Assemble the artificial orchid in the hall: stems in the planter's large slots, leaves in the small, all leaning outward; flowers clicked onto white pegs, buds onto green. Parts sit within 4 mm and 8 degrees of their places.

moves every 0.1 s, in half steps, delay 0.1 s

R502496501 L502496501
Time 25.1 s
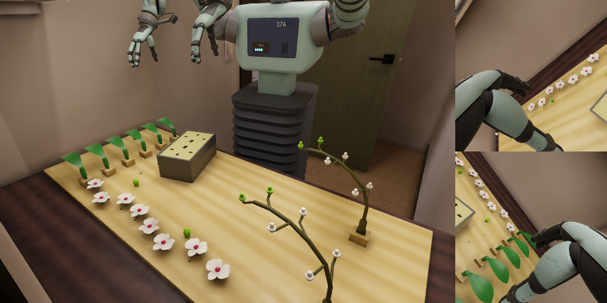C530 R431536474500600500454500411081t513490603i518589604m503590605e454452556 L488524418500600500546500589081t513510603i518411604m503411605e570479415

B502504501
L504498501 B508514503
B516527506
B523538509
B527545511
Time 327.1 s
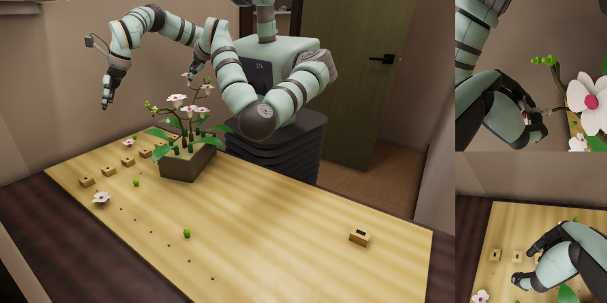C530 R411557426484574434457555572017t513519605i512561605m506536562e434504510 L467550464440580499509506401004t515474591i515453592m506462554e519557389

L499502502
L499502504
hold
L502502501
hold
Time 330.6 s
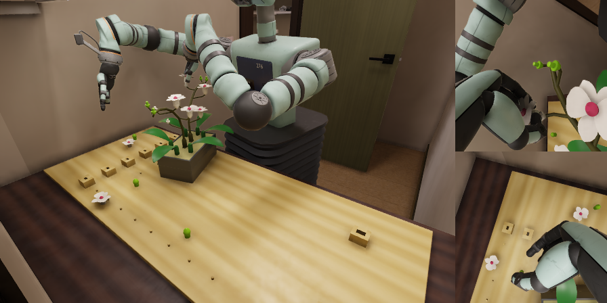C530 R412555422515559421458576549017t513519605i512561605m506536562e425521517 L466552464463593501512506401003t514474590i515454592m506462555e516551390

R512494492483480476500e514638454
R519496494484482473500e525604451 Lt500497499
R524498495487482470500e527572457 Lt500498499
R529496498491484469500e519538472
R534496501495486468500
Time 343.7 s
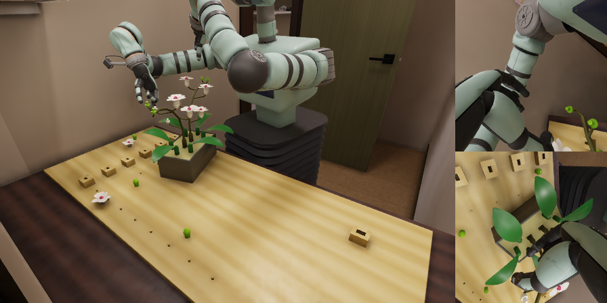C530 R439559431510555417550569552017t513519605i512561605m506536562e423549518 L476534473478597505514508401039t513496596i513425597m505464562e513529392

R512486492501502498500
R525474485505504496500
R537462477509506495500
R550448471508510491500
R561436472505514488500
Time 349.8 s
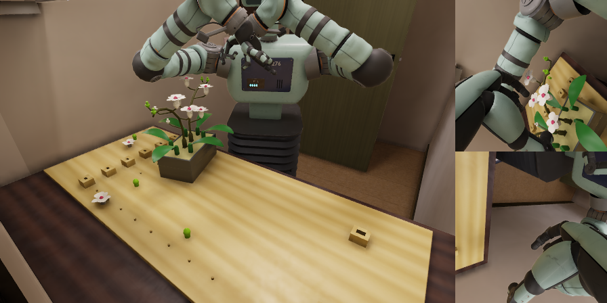C530 R524530403555549433545550574038t513505601i513575603m506536562e442534445 L503538446474595483583514446039t513496596i513425597m505464562e591533414

R443506481506530477500t500502497i500497498 L468526484493472521500
R440508478506530477500t501513499i501487499m500500498 L470524484493472521500
R439508476505530476500t500500497i500500497m499500500 L473524485493472521500
R437508475507530475500t500502500i500498499 L473522485492472521500
R434510473508528477500t500508499i500493498m500500498 L473522485492472521500e481548506
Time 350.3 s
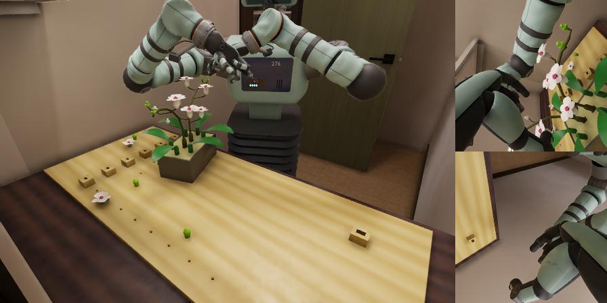C530 R507533396544542421574532559033t513508600i513570600m505536561e430545454 L494545441463588469591528469039t513496596i513425597m505464562e589542414

R432514472510526476500t500498498i500504499m500501501 L473522485492472521500
R427516471510526476500t500502499i500498499m500500499 L473520487492472521500
R425516470510528478500t501507498i501493498m500500498 L475518486493472521500
R422518468510526478500t500495498i500504498m500500501 L478518490493474519500
R420522467513524480500t500497500i500503500m500500501 L483516490492478517500
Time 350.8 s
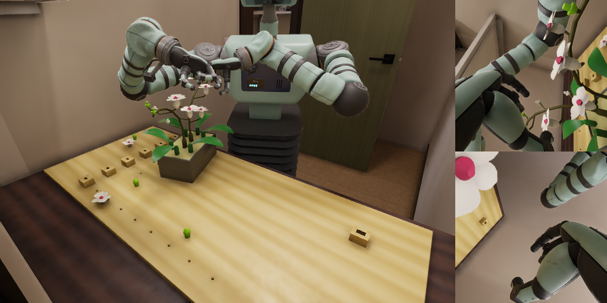C530 R486537387533542415591509540025t513513598i513565598m505536560e421554464 L486551436457577453589544491039t513496596i513425597m505464562e583554416

R418528467515524479500t500501500i500499500m500500499 L485512492494482514500
R416530468513524482500t500495499i500505500m500500501 L490508493495484512500
R412534469514520483500t500495498 L494504495496488509500
R413538471516518485500 L498502499498494507500
R413544473516516489500
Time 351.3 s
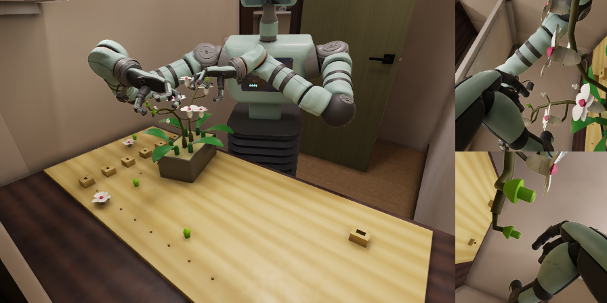C530 R461547378524549416597487520036t513506597i513573598m505536562e418560471 L482554433457570444584554502039t513496596i513425597m505464562e578563419

R414548477516514491500
R416552483517512493500
R419558488518510497500
R423564493519506501500
R427568500518504503500
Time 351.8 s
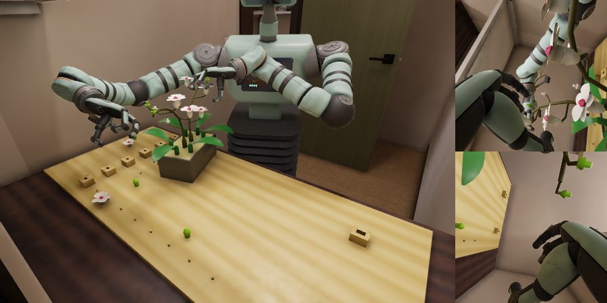C530 R437563373519560423597477506039t513504596i513575597m505536562e419562471 L482554433456570443584554502039t513496596i513425597m505464562e578564420

R433572507518504505500
R437576514519502509500
R446580524518498513500
R454582530520498517500
R464578533518496518500
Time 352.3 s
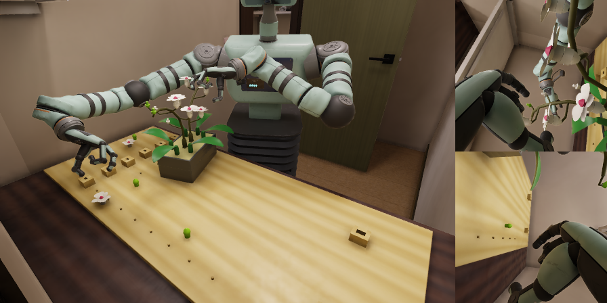C530 R419585376514574434599483503039t513504596i513575597m505536562e421561467 L482554433456570443584554502039t513496596i513425597m505464562e578564420

R473574535518496518500
R484562530514496519500
R492548523511496516500
R496532516507496510500
R501520510504498507500
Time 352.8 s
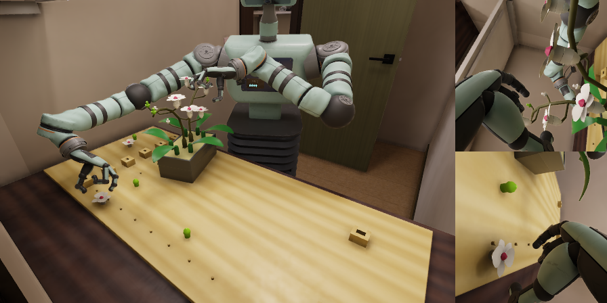C530 R412604384505583444600498505039t513504596i513575597m505536562e422564468 L482554433456570443584554502039t513496596i513425597m505464562e578564420

R504508505e501496496
hold
hold
hold
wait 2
R507494502 L505496503
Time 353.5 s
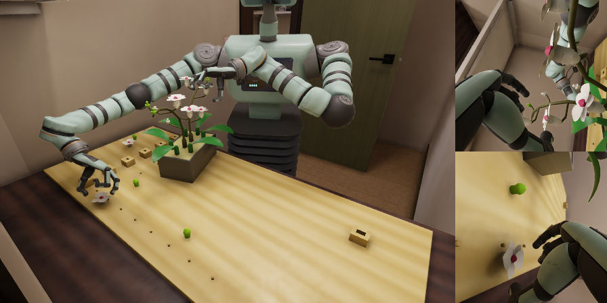C530 R412606384503584445600500506039t513504596i513575597m505536562e421564468 L482554433456570443584554502039t513496596i513425597m505464562e578564420

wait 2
L502498501
hold
R503496503
R501504504
R501512504501500502500
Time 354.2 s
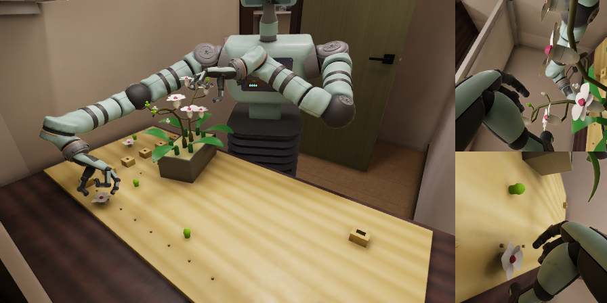C530 R412606384503584445600500506039t513504596i513575597m505536562e421564468 L482554433456570443584554502039t513496596i513425597m505464562e578564420

R501520504
R501524504
R503520503
R503514503t500503497i500497497
R505506503t500505495i500495494
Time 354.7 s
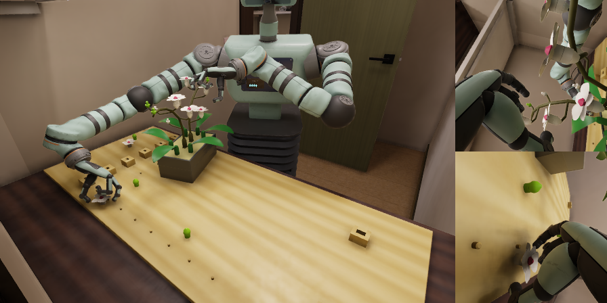C530 R412613384503584446600500506039t513504596i513575597m505536562e423566467 L482554433456570443584554502039t513496596i513425597m505464562e578564420

R505502503t500507495i500493495
R503500503t500508497i500496498
R503500503t500502500i500498499m500500499
Rt500503499i500500499m500501500
R503498503t500503499i500495499
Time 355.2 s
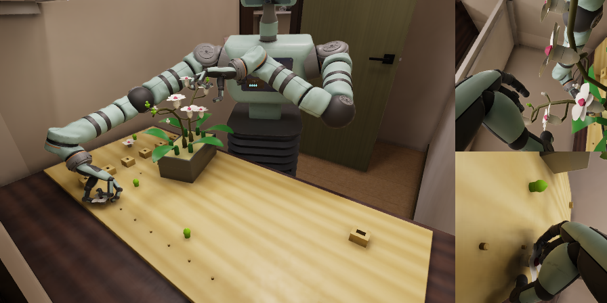C530 R412615384503584446600500506027t513512591i513567592m505536562e424566466 L482554433456570443584554502039t513496596i513425597m505464562e578564420

Rt500502499i500497499m500500501
Ri500498500
Rt500503500i500495500
hold
hold
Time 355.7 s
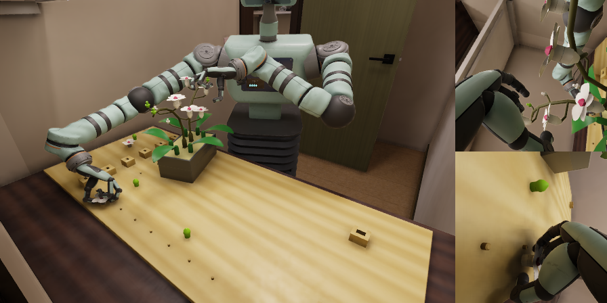C530 R412615384503584446600500506022t513516591i514563591m505537563e424566466 L482554433456570443584554502039t513496596i513425597m505464562e578564420

Rt501502500i501495500
Rt501502500i501495500
hold
Rt500503500i500495500
Rt500504500i500495500
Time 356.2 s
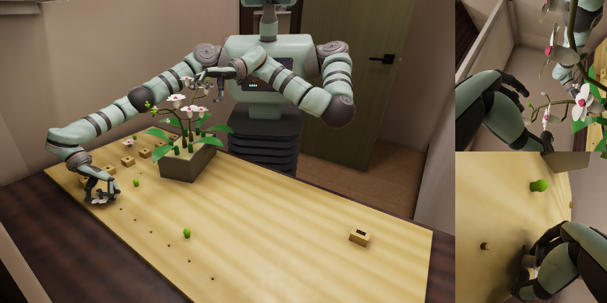C530 R412615384503584446600500506015t514519591i515556591m505537563e424566466 L482554433456570443584554502039t513496596i513425597m505464562e578564420

Rt500504500i500495500
Rt500504500i500495500
Rt500504500i500495500
Rt500504500i500495500
Rt500502500i500499500
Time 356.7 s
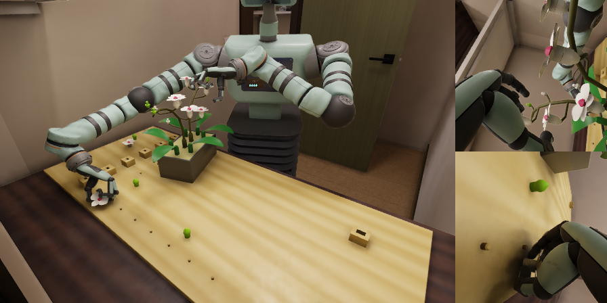C530 R412615384503584446600500506006t514524591i515549592m505536562e424566466 L482554433456570443584554502039t513496596i513425597m505464562e578564420

Rt500501499i500498499m500500499
R505494503t501502498i501497498m500500497
R505490503
R503482503t501504498i501496498m500500497
R503474503t500503499i500497499m500500497
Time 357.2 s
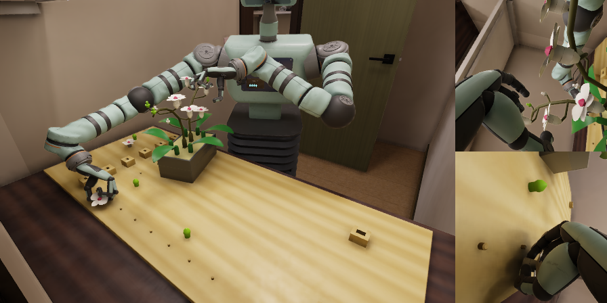C530 R412614384503584446600500506004t515525590i516548591m505536560e424566466 L482555433456570443584554502039t513496596i513425597m505464562e578564420

R504468505t499502499
R506468505
R503470503
R503480503 L502496501500498500500
hold
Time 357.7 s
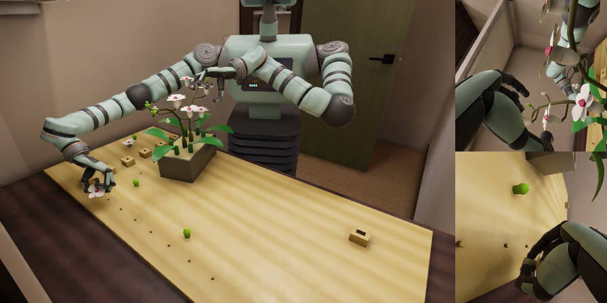C530 R412607384503584446600501506004t515526590i515548592m505537557e422564468 L482554433456570443584554502039t513496596i513425597m505464562e578564420

hold
R504482505499500498500
R506464507498498494500
R508446512496496493500
R513430517495496489500
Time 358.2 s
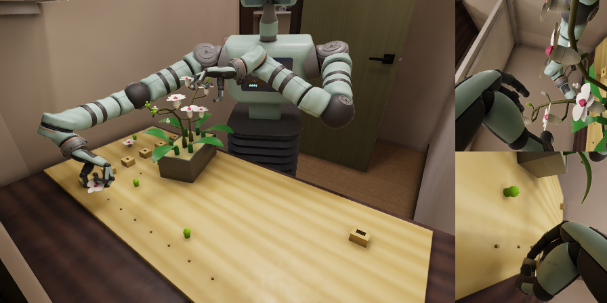C530 R412602385506583445600498507004t515526590i515548592m505537557e421563469 L482554433457570443584554502039t513496596i513425597m505464562e577564420

R521418523494494487500
R529410527493492490500e475478530
R534410532491492492500
R539412535491490492500t500502499i501497498m500500499
R545416539490488495500t500504499i501495498
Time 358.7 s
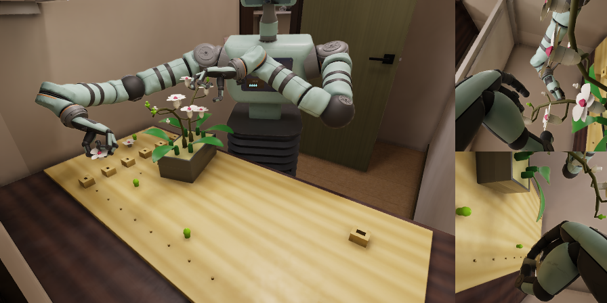C530 R419580391516579440599490513004t515526590i515547592m505537557e414559478 L482554433457570443584554502039t513496596i513425597m505464562e578564420

R550420542491486498500m500501498
R554424545492484502500
R559430546491482505500m500501498
R564438548491480507500
R567446552492480509500
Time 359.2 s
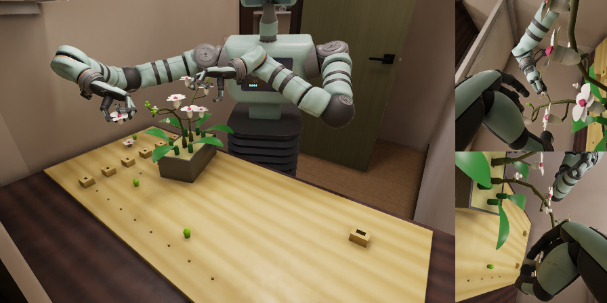C530 R433560403523574437596494527004t514526591i516547592m505538555e408553488 L482554433457570443584554502039t513496596i513425597m505464562e578564420

R566458550493480510500
R563470544493480512500
R552482537495484512500
R542494530496488509500
R526506518497490505500i500497498
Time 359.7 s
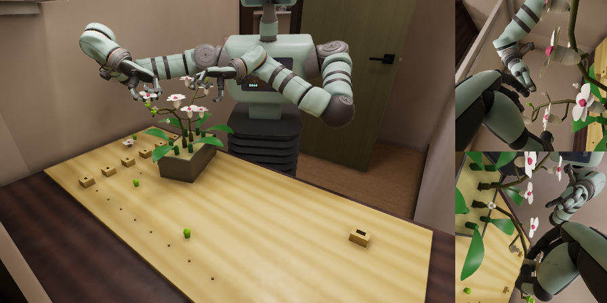C530 R449552414525573436590506542004t514526591i516547592m505538554e406549493 L482554433457570443584554502039t513496596i513425597m505464562e578564420

R513510509499494502500t500503498
R505506503t500503499i500497499m500499501
Rm500499502
hold
Ri501497498m500500502
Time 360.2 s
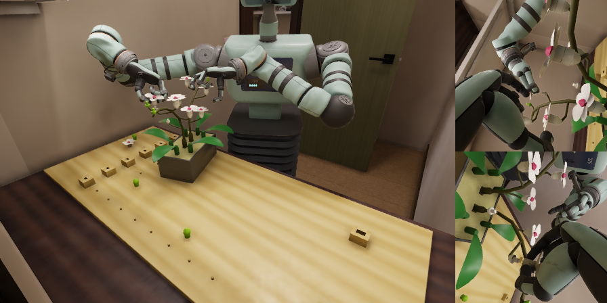C530 R451554416526573437589508545004t514525591i515547592m505537555e406549494 L482554433457570443584554502039t513496596i513425597m505464562e578564420

hold
hold
hold
R502498501
hold
hold
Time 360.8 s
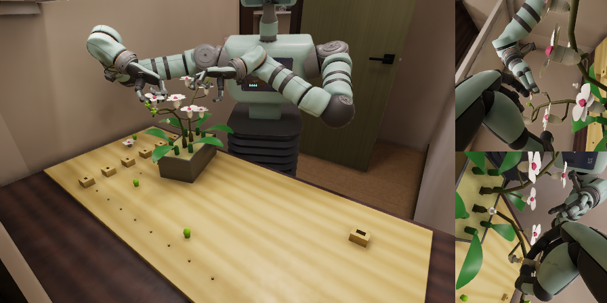C530 R451554416526573437589508545004t514525591i516547592m505537557e406550494 L482554433457570443584554502039t513496596i513425597m505464562e578564420

hold
R501498504497502490500e498506509
R501500504493504481500
R501500504491504476500
R501500504490504474500
R501502504491504476500
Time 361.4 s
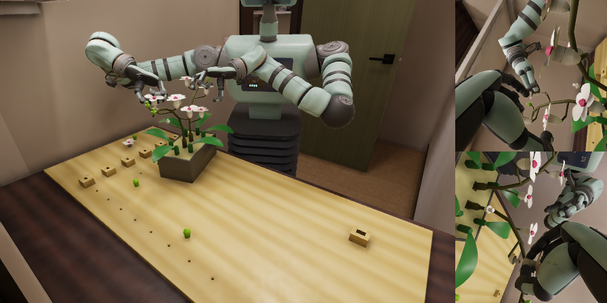C530 R451554416533567433590499543004t514525591i516547592m505537557e406554497 L482554433457570443584554502039t513496596i513425597m505464562e577564420

R501502504492504479500
R501498502495504489500
hold
hold
hold
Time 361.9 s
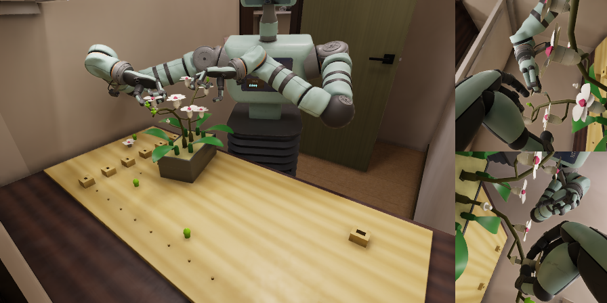C530 R451555416539558428591489541004t514525591i516547592m505537557e407561500 L482554433457570443584554502039t513496596i513425597m505464562e578564420

hold
R505498503501500504500
R507498502503500510500
hold
R502498501
R502500501
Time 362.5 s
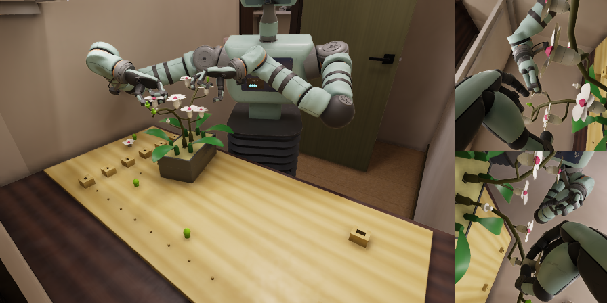C530 R451555416537560429591492541004t514525591i516547592m505537557e407559500 L482554433457570443584554502039t513496596i513425597m505464562e578564420

R502500501
R502500501
R502500501
R503502503
R503502503
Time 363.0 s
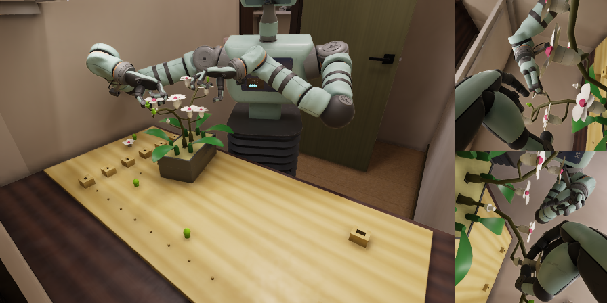C530 R451556416537560429591492540004t514525591i516547592m505537557e407560500 L482554433457570443584554502039t513496596i513425597m505464562e577564420

hold
hold
R504498501504498505500
R504498501505498511500
R504498501504500507500
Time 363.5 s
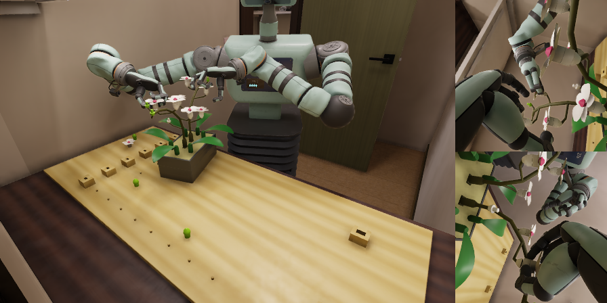C530 R451557416536562431591493541004t514525591i516547592m505537557e407560500 L482554433457570443584554502039t513496596i513425597m505464562e578564420

Rt501502499
Rt500501500i500499500
Rt500499500i500501500
Rt500498500i500502500
Rt500498500i500503500
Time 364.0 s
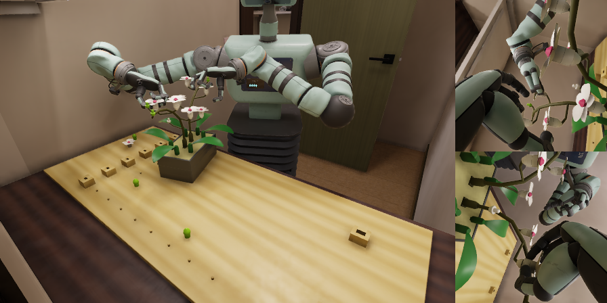C530 R451557416535564431591495541005t514524591i516548592m505537557e406558499 L482554433457570443584554502039t513496596i513425597m505464562e577564420

Rt500497500i500503500
Rt499496500i499506500m500500501
Rt500499500i499506500m500500503
Rt500501499m500500504
Rm500500504
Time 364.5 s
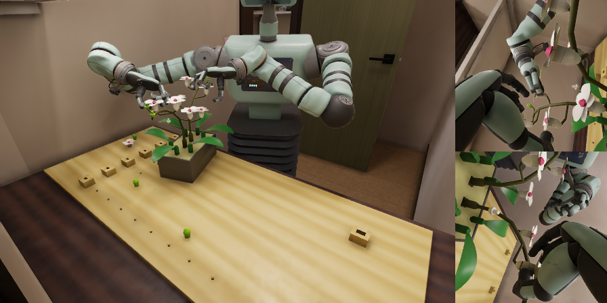C530 R451557416535564431591495541012t514521591i515555592m505537559e406558499 L482554433457570443584554502039t513496596i513425597m505464562e578564420

R502496501501500502500t500499499i499503499
R502496499509500508500t500497500i499504499
R503494495516500512500m500500501
R504492493518500513500m500500501
R505492494517500514500
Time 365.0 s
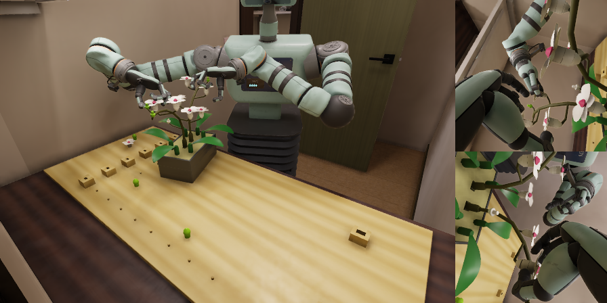C530 R451557415531571437591497541016t514519591i514559591m505537562e406554497 L482554433457570443584554502039t513496596i513425597m505464562e578564420

R502494499509500510500
R501496502504500505500
hold
hold
Rt500503500i500498500
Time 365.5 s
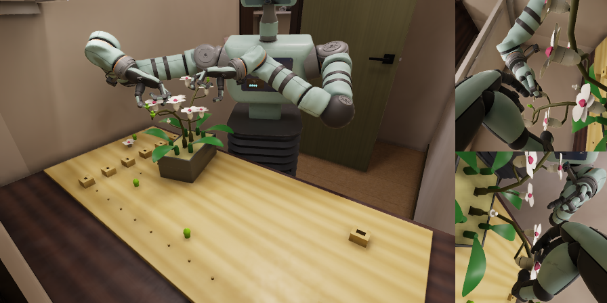C530 R451557414526577442591500541017t514519591i514560591m505537562e406550493 L482554433457570443584554502039t513496596i513425597m505464562e577564420

Rt501505500i501495500
hold
Ri500495501
Rt500502500i500495501
Ri500495500
Rt500502500i501494500
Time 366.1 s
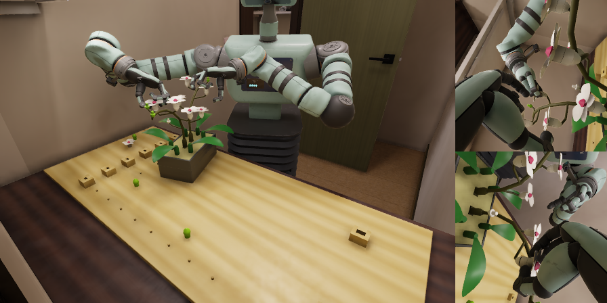C530 R451557414526577442591500541009t515524591i515554592m505537562e406550493 L482554433457570443584554502039t513496596i513425597m505464562e577564420

Rt500503500i501494500
Rt500503500i501495500
Rt500500499i500499499
Rt500503498i500497497m500500497
Rt500502498i500498497
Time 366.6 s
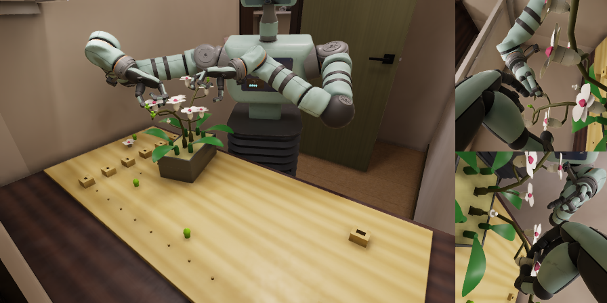C530 R451557414526577442591500541005t515525591i516548593m505537562e406550493 L482554433457570443584554502039t513496596i513425597m505464562e577564420

Rt500503499i500497499
R504496501m500500497
R504494501
Rm500500497
hold
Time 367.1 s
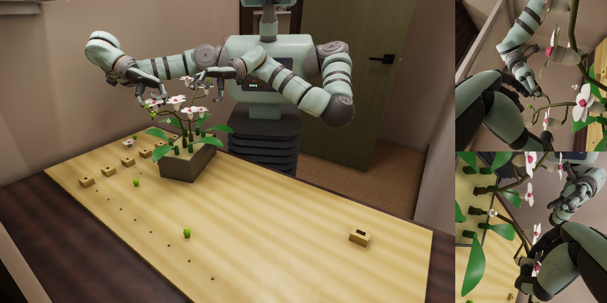C530 R451556414526577442591500541005t515526590i515548592m505537558e407550493 L482554433457570443584554502039t513496596i513425597m505464562e577564420

Ri501497498
Rt501503499
Rt501505498i501495498
R503500503494500502500t501509496i501492496m500500499
R504504505488500503500t501513494i502489493m500500498
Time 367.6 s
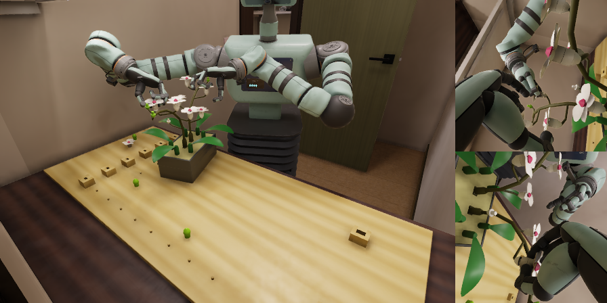C530 R451556414526577441591500541004t515526591i516548592m505537556e407549493 L482554433457570443584554502039t513496596i513425597m505464562e577564420

R501506504t501511495i502490494
R500510500t501509496i502492495m500500498
R501512498501500502500t502511495i502490494m500501498
R501512498t502512495i502489494
Rt502514493i502488493
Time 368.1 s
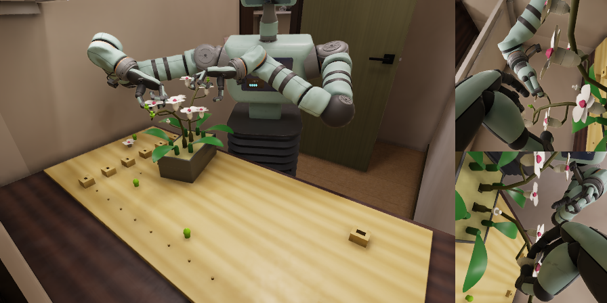C530 R451558414525574437591504540005t514526591i515548592m506538554e406551494 L483554433457570443584554502039t513496596i513425597m505464562e578564420

R503510497t502515493i502487492
R504502499i502487492 L502498499
R505494503
hold
R504494501
